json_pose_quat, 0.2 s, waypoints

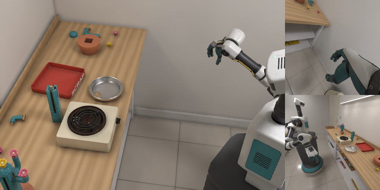R 486 -512 150, 0 0 -100, 87 -49 0, 54, tips 15 13 124, 23 81 125, 6 82 125, -10 40 66, -21 39 60. Base. Camera -98 881 1282, 43 -57 -70, -78 -62 3
{"arm": {"position": [0.486, -0.512, 0.150], "rotation": [0.000, -0.864, -0.503, 0.001], "gripper": 0.054, "thumb": [0.015, 0.013, 0.124], "index": [0.023, 0.081, 0.125], "middle": [0.006, 0.082, 0.125], "ring": [-0.010, 0.040, 0.066], "little": [-0.021, 0.039, 0.060]}, "base": [0.000, 0.000, 0.000]}

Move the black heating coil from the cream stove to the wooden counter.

{"arm": {"position": [0.488, -0.512, 0.149], "rotation": [-0.002, -0.864, -0.504, -0.002]}, "base": [0.018, -0.006, 0.223]}
